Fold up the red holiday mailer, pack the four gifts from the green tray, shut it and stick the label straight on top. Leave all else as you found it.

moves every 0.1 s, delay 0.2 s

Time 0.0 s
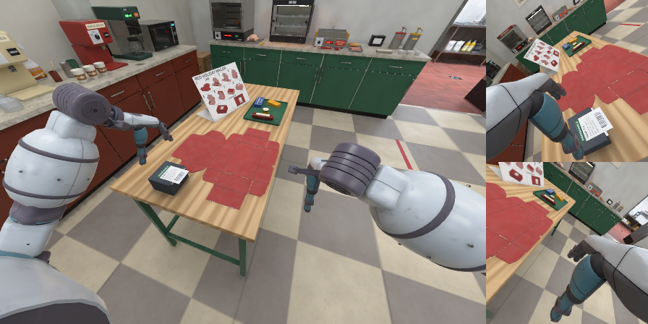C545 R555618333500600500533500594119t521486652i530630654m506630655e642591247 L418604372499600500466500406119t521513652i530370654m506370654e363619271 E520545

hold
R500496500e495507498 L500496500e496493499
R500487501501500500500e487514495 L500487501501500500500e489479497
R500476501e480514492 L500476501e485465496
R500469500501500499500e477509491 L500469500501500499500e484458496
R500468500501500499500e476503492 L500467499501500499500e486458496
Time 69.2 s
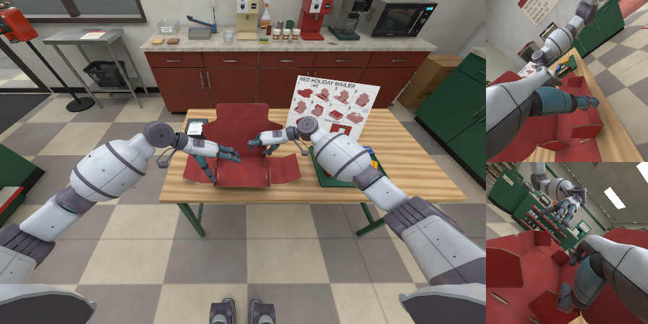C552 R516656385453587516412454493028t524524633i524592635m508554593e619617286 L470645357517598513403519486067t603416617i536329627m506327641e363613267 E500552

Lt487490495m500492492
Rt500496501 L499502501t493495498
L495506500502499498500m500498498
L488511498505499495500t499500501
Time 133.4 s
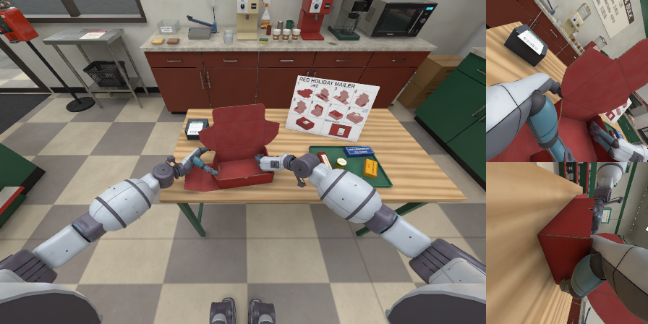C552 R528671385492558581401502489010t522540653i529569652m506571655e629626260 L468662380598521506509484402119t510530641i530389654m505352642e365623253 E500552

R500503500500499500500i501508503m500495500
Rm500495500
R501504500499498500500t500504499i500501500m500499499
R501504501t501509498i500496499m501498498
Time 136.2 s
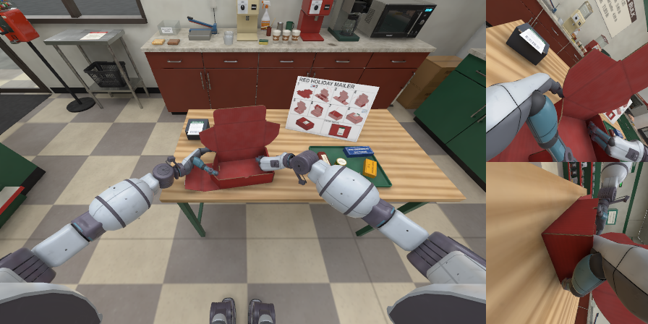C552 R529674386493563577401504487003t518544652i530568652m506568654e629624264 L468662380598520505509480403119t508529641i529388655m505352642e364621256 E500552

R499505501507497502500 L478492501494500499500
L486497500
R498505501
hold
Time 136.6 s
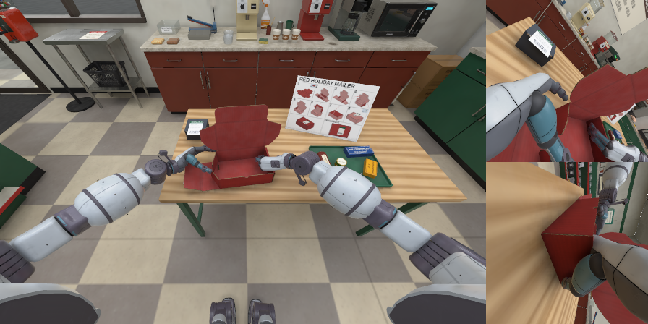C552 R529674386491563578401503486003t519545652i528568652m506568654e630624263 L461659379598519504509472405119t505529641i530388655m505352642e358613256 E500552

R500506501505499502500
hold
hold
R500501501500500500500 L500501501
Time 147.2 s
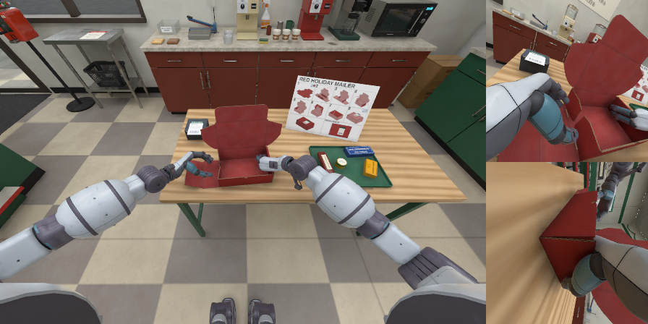C552 R530674386501561579400502500003t519544652i530567652m504568654e624632256 L456664369581557510512500401068t521486653i530398655m506398654e350606248 E500552

hold
hold
R500500501500500500500
hold
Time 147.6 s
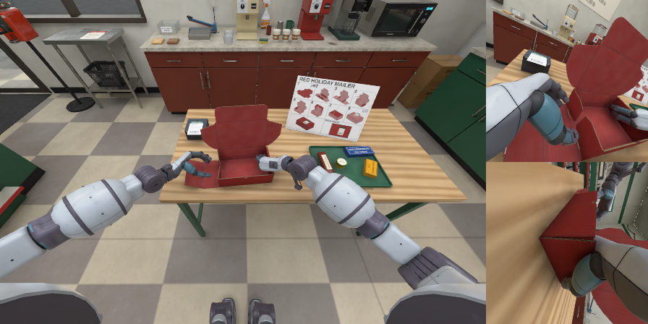C552 R530674386501561579400502500003t519544652i530567652m504569654e623632256 L456664369581557510512500401070t521487653i530397655m506397654e350606248 E500552

R500501501
hold
L500501499
Lt500502500i500497499
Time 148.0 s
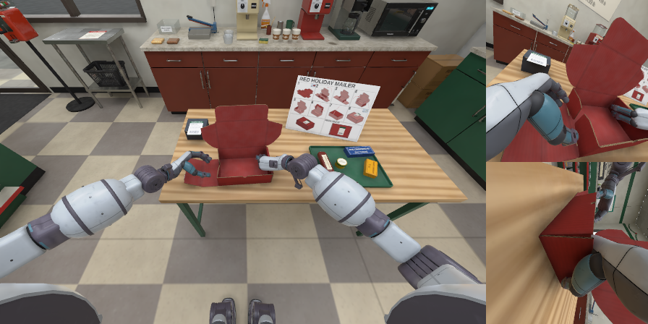C553 R530673386501562578400502500003t520544652i530567652m504568654e624631256 L456663368581557510512500401070t521487653i530397655m506397654e350606248 E500552

Rt507535485m503485493 Lt500516500i500482496m500490499
Lt500535495i500461488m500472494
Lt500548483i500452480m500453484
Lt499540480i500466483m500456480
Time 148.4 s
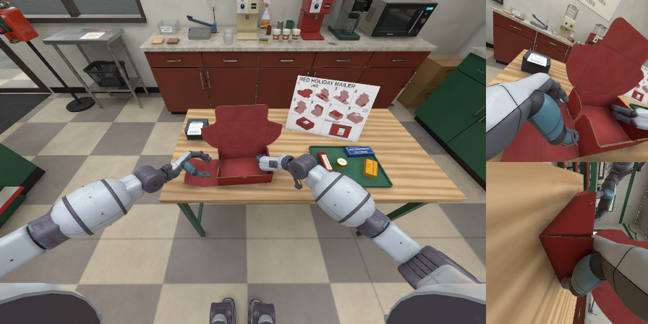C553 R530673386501562579400502500003t520544652i530568652m506568654e624632256 L456664369581557510512500401085t521495653i530387653m506392654e350606248 E500552

Lt499525481i500478486m500473485
Lt500510490i500491493m500486490
Lt501505495
Lt501502498
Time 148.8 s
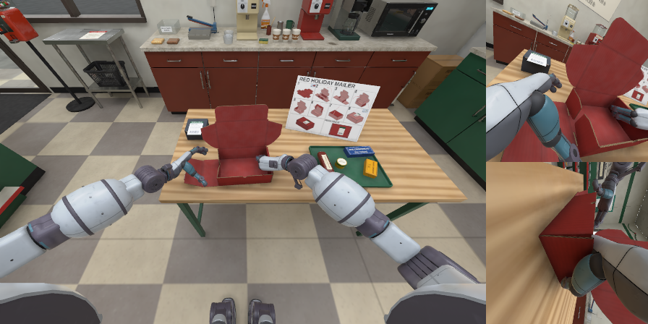C552 R530673386501562579400502500003t520544652i530568653m507568654e624632256 L456664369581557510512500401119t521542633i530343633m506344635e350606248 E500552

L501501500
L503501501500501498500
R500504499 L505502502500501495500
L506502503500501494500
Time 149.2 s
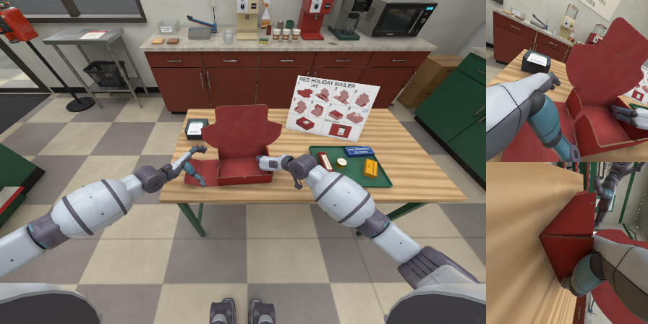C552 R530673386501562579400502500003t520544652i530568653m507568654e624632256 L457664369581557510512500401119t522544630i530341630m506340631e350606249 E500552

L507503502500501494500
R500505500 L505503502501501495500
L504503503500501496500
R501506500 L507503503500501496500
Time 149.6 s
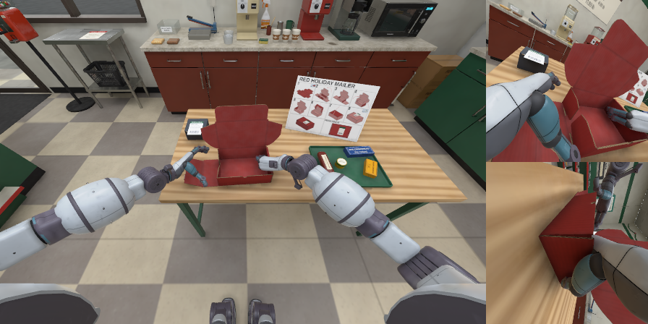C552 R530673386501562579400502500003t520544652i530568652m507568654e623632256 L459664369586551509510500401119t522544630i530340630m506340631e349601255 E500552

L509502504500501495500e499475531
R501507500 L505503503500501496500e498470533
L501502504500501495500e500470532
R500508500 L504504505500501493500e505482528
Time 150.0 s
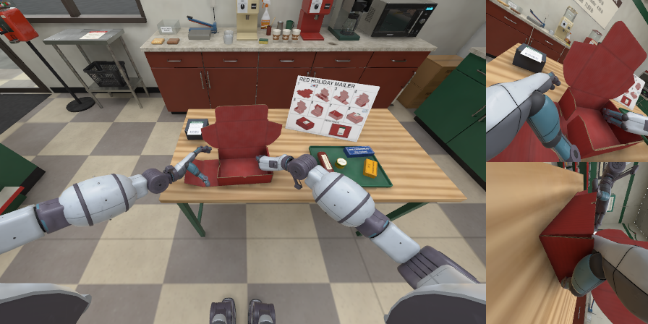C552 R530674386501562579400502500003t520544652i530568652m507568654e624632257 L462665371589545508509500400119t522544630i530340630m506340631e348591267 E500552

Rt506534485i499483492m500487494 L510504505500502492500e509494522
L513505504500501494500e509502515
R501508500 L512503503500501497500e507505509
L512502502e505507505
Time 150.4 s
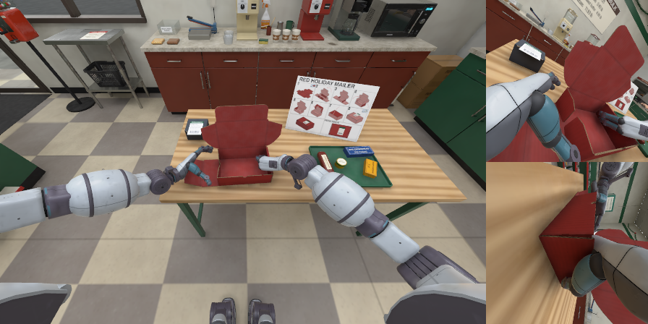C552 R530674386501562579400502500003t519544652i531567652m507568654e623632257 L464666372593536507507500400119t522544630i530340630m506340631e351587276 E500552

L511502502500500499500e505508502
L511502502
L511501502
L511503501
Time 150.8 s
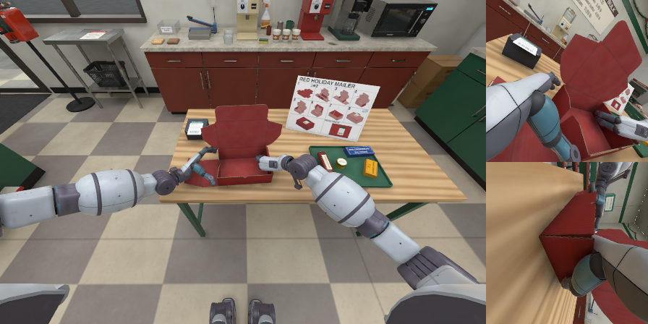C552 R530674386501562579400502500003t519544652i531567652m507568654e623632257 L469667373594534507507500400119t522544630i530340630m506340631e353590277 E500552

L511503502
L510502502
L509502502
R500508500
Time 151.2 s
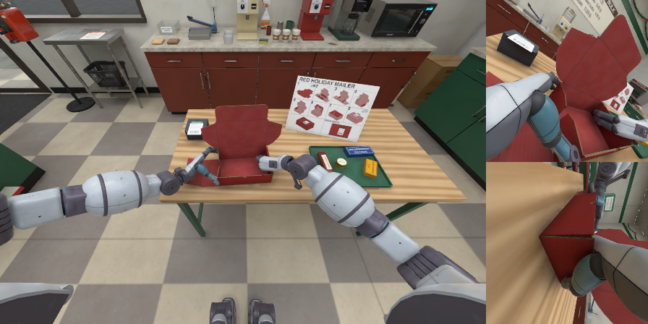C552 R530674386501562579400502500003t519544652i531567652m507569654e624632257 L473667373594534506507500400119t522545629i530340630m506340631e355592278 E500552

hold
Lt500499501
hold
Lt500497502i500501502m500502502
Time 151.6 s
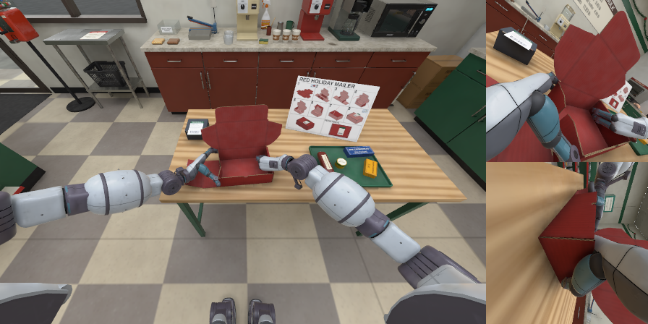C552 R530674387501561579400502500003t519544652i531567652m507569654e624631257 L474667372594534505505499400119t521545629i530340630m506340631e355592279 E500552

Lt500493505i500505505m500505505
Lt500491509i500508508m500508508
Lt501489511i500506505m500505505
Li500499499m500505505
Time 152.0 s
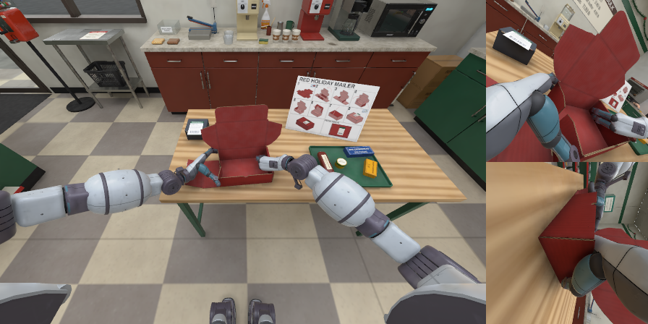C552 R530674387501561579400502500003t519544652i531567652m507569654e624631257 L474667373594534505505499400119t520545630i530343634m506344636e355592279 E500552

Lt501494505i500502501m500500499
Lt500499498i500504502m500501499
Li500506504
Lt501498500
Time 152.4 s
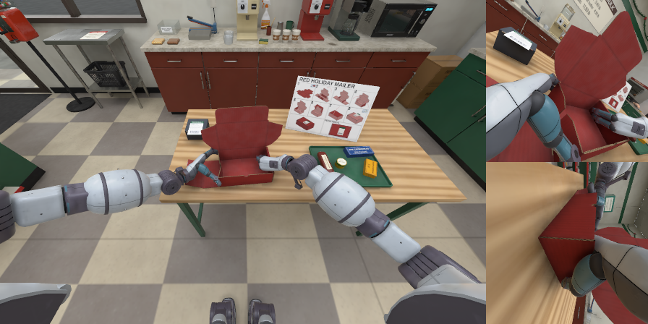C552 R530674387501561579400502500003t519544652i531567652m507569654e624631257 L474667373594534504505499400119t520543633i530345635m506347638e355591279 E500552

Lt501496503i500502501
hold
hold
L503502502
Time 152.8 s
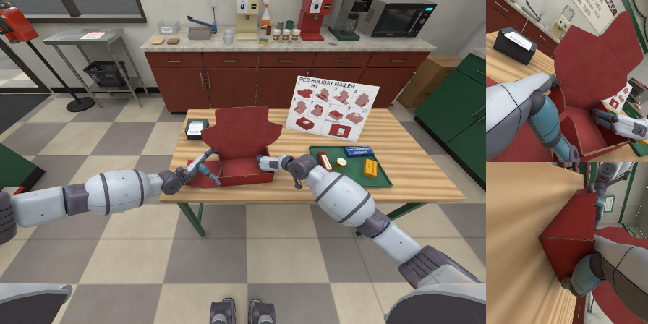C552 R530674387501561579400502500003t519544652i531567652m507569654e624631257 L474667373594534505506499400119t521545630i530347636m506348638e355592279 E500552

L502502502
L501502501
L501502500
L500502499
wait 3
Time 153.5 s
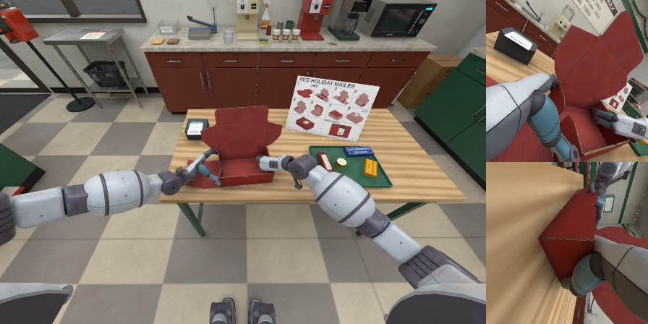C552 R530674386501561579400502499003t519544652i531567652m507569654e624631257 L473667372594534505506499400119t521544631i530347636m506348638e355592278 E500552

hold
L497501500i500501501m500499500
L494500498500498500500t500499500i500498498m500496497
L490499497500497500500t500501499i500495495m500493494
L487499497500497500500i500493494m500493494
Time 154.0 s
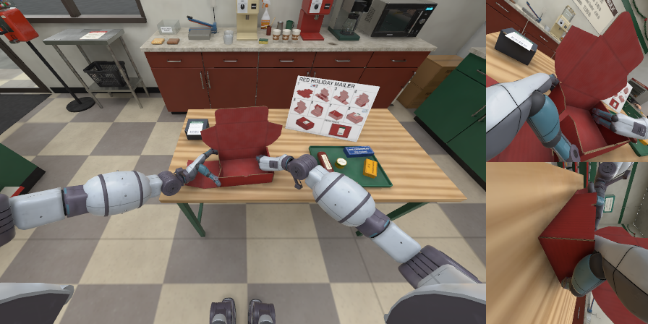C552 R530674386501561579400502499003t519544652i531567652m507569654e624631257 L473667372594534506506500400119t521543632i530347636m506348638e354592276 E500552

L482496498
L478493498500498500500t500501499
L475489498
L475489497
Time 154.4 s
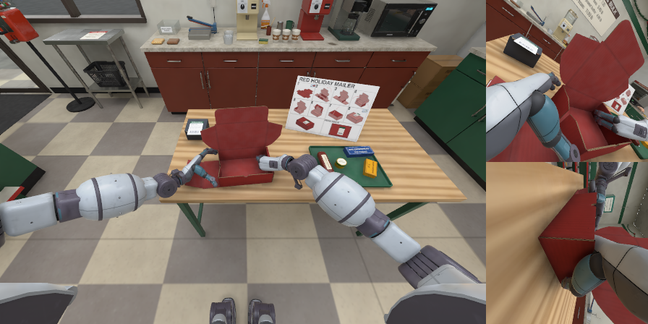C552 R530674386501561579400502499003t519544652i531567652m507569654e624631257 L467666371594534509510500400119t521544630i530340631m506340632e350590272 E500552

L479490499
L485494500
L493498500
hold
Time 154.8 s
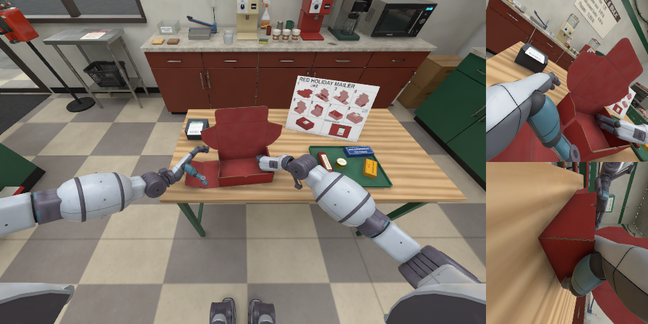C552 R530674387501561579400502499003t519544652i531567652m507569654e624631257 L458661369593534510511500401119t521544630i530340630m506340631e346584269 E500552

L500501501
hold
hold
hold
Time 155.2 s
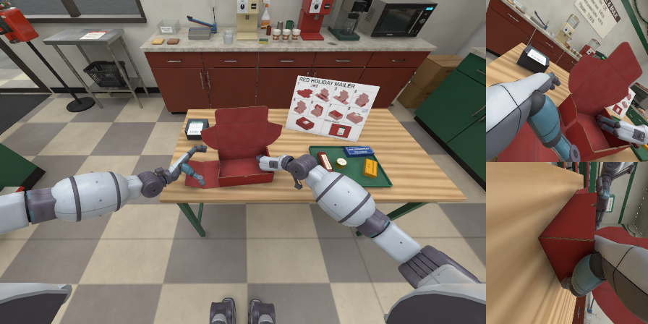C552 R530674386501561579400502499003t519544652i531567652m507569654e624631257 L457661369594534510511500401119t521544630i530340630m506340631e346583269 E500552

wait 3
Lt500500501i500501502
Lt501495507i500508509m500504505
Lt502486514i500516516m500509510
Lt500476517i500523518m500520517
Lt501475515i500523515m500522517
Lt501483509i500517509m500516512
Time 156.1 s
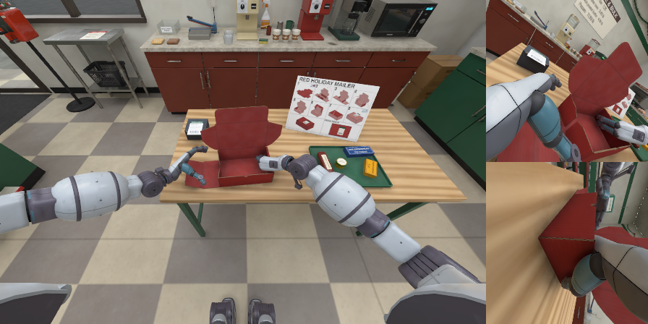C552 R530674386501561579400502499003t519544652i531567652m507569654e624631257 L457661369594534510511500401119t522536640i530349642m506345638e346583269 E500552

Lt501491504m500513507
Lt499497501
hold
L496501501501501501500t499496501i500503501m500505500
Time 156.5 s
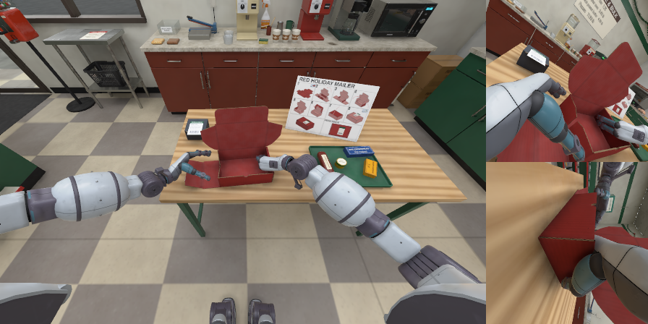C552 R530674386501561579400502499003t519544652i531567652m507569654e624631257 L457661369594534510511500401119t523515652i530370654m506367654e346583269 E500552

L490500500501501503500t500493502i500506501m500507500
L481499500502502506500t500490501i500509501m500510500
L474498498503503509500t500489501i500510500m500511500
L469497498504503511500t499489500m500511500
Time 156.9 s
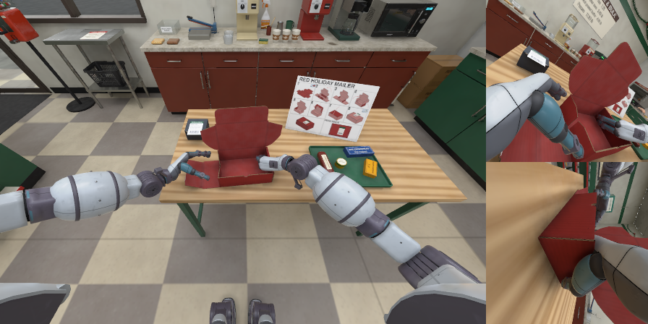C552 R530674386501561579400502499003t519544652i531567652m507569654e624631257 L454661369593536509510501400114t522510653i530377656m506374654e344580268 E500552

L467497498504503511500t499490500i500505499m500511500
L467496498504503511500t500490499i500506499m500511500
L468496498504504511500t500489500i500509500m500511500
L468497498503504511500t500489500i500510500m500511500
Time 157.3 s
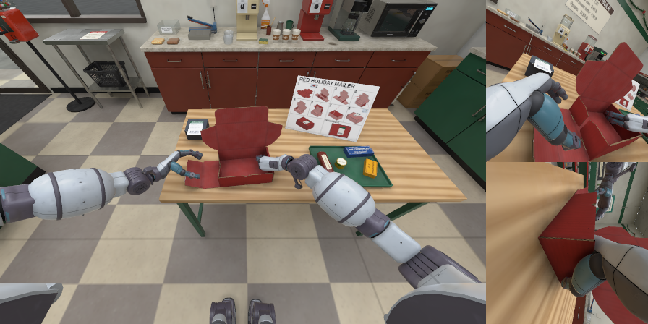C552 R530674386501561579400502499003t519544652i531567652m507569654e624631257 L442660368587549508505508400089t521496654i530386655m506388654e340572265 E500552

L468497498503504511500t500489500i500511500m500511500
L467497498503503511500t500491500i500511500m500511500
L468499498504503511500t500491500i500511500m500505500
L473509498502502510500t500498500i500505500m500505500
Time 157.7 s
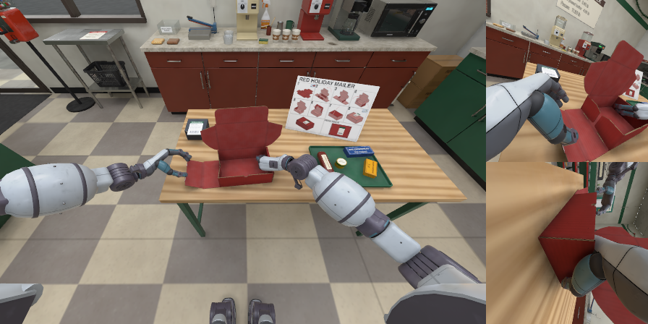C552 R530674386501561579400502499003t519544652i531567652m507569654e624631257 L428659367579561507499513401062t521483653i530398655m506402654e336562261 E500552

L482524498499499509500t500498500i500505500
L495535499496497507500t500498500
L508538501496496504500t500494499i500506499
L521529503498498501500t500499500i500501500
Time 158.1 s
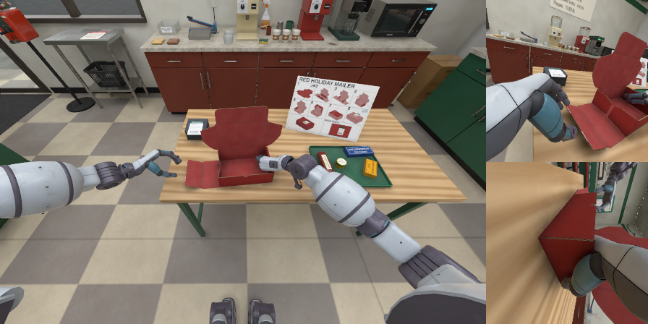C552 R530674387501561579400502499003t519544652i531567652m507569654e624631257 L418664365570571507496514401050t521478653i529407655m506408654e336562260 E500552

L530516503501501500500t500498500i500502500m500501500
L531502506505505499500t500501500i500499500e507517508
L527495506510508499500e507509511
L520492506513511499500i500499500e506503512
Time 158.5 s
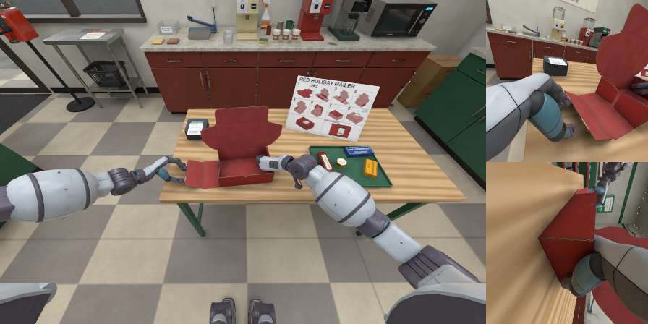C552 R530674386501561579400502499003t519544652i531567652m507569654e624631257 L427674366569572507497513401045t521475653i529410655m506409654e339572263 E500552

L514490505515512499500i501499500m500499500e505502511
L510492504515513499500
L509494505516513500500i501499500
L509493507516513500500
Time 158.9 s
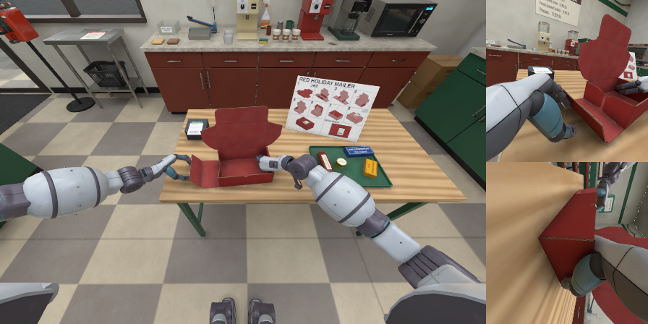C552 R530674386501561579400502500003t519544652i531567652m507569654e624631257 L434670368571570509482530406046t521475653i530409654m506409654e341573267 E500552

L509495506516513501500
L509495506516513501500i500498501
L510495506516512501500
L510494507516512501500
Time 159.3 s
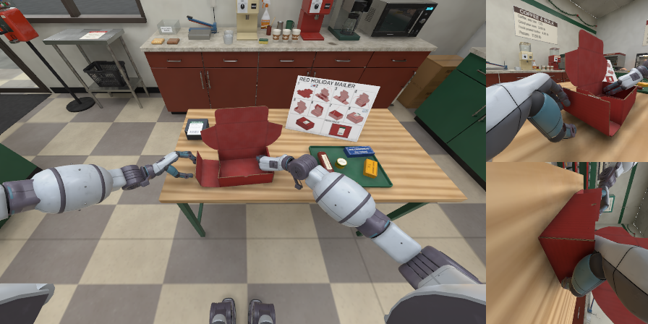C552 R530673386501561579400502499003t519544652i531567652m507569654e624631257 L438667370572569512466550420046t521475653i530409654m506408654e344575272 E500552

L511494507516512501500
L512495508516512501500
L513496508516512501500
L515497508517511501500
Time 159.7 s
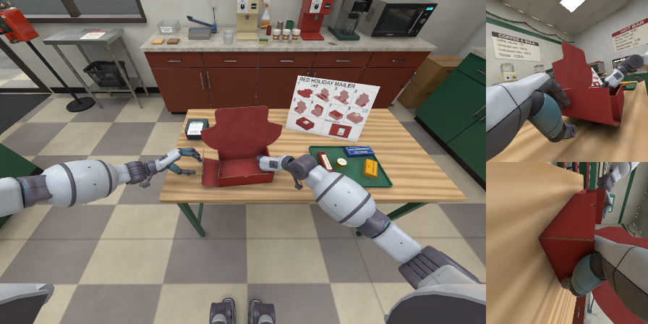C552 R530673386501561579400502499003t519544652i531567652m507569654e624631257 L442664372573567516453565440046t521475653i530409655m506408654e347578276 E500552

L515496508517511502500
L515496508517511502500i500498500
L516495508517511502500
L517496508517510502500e513503517
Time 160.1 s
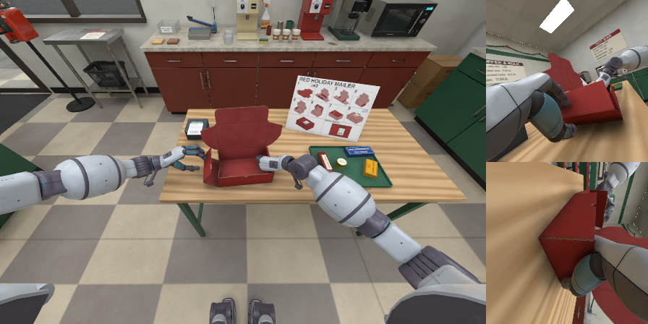C552 R530673386501561579400502500003t519544652i531567652m507569654e624631257 L447662375574564519444575465046t521475653i530409655m506408654e352581282 E500552

L519494508517509504500
L520493508517509506500
L522492508517508508500
L523492506516506510500i500500499
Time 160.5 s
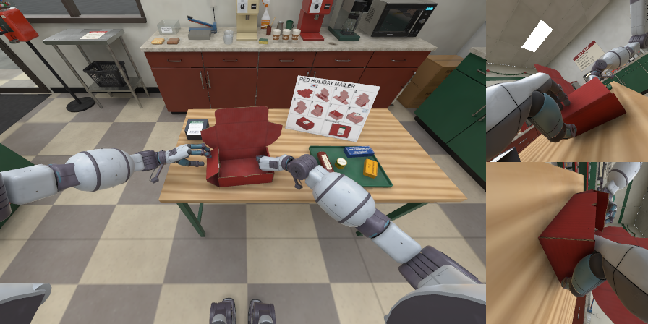C552 R530674386501561579400502499003t519544652i531567652m507569654e624631257 L454660378575562524438578492047t521475653i530408655m506408654e357582288 E500552

L522492505515503512500
L520493504515501514500i500501500
L518494502514499515500
L516496500512496516500
